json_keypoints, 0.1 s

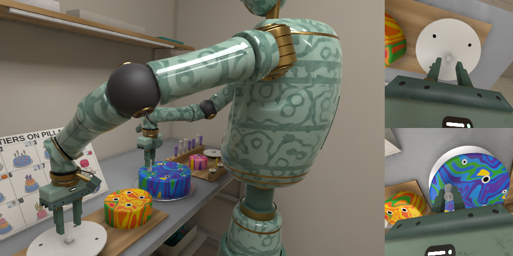R 458 -66 917, 0 0 -100, -27 -96 0, 19. L 487 365 895, 0 0 -100, 27 96 0, 36. Base. Camera 55 821 1292, 24 -95 -21, -97 -26 6
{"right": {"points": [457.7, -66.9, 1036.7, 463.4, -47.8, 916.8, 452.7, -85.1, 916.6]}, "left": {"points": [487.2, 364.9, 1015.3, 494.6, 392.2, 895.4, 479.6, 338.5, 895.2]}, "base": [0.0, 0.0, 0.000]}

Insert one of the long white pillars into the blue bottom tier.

{"right": {"points": [456.2, -66.8, 1034.4, 459.7, -56.5, 914.5, 454.2, -75.7, 914.3]}, "left": {"points": [487.3, 364.8, 1015.2, 494.6, 392.1, 895.3, 479.6, 338.4, 895.1]}, "base": [0.3, 0.0, 0.000]}
